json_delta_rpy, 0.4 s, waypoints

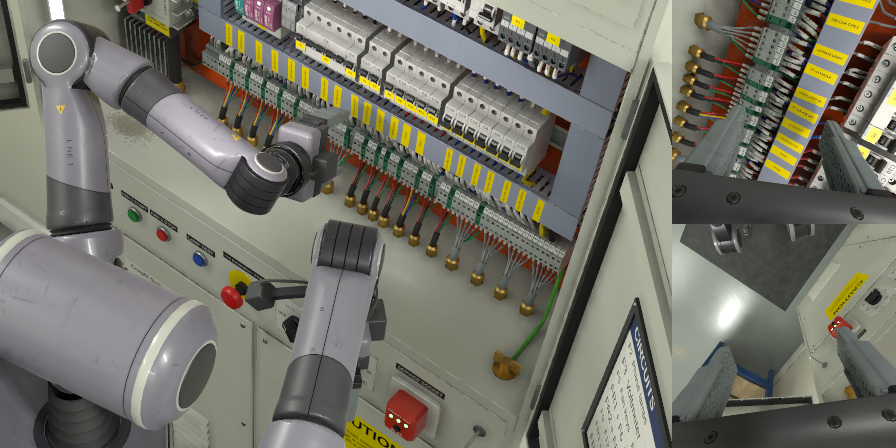R 337 53 208, 0 0 -100, 0 100 0, 94. L 380 439 197, 55 73 -40, 12 41 91, 71. Camera 192 -657 1260, 12 66 -74, 99 -12 6

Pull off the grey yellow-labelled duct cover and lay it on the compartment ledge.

{"right": {"position": {"x": -0.2, "y": 0.3, "z": 0.2}}, "left": {"position": {"x": 16.2, "y": 6.1, "z": 1.7}, "rotation": {"roll": 15.4, "pitch": -5.3, "yaw": -7.0}, "grip": 0.71}}
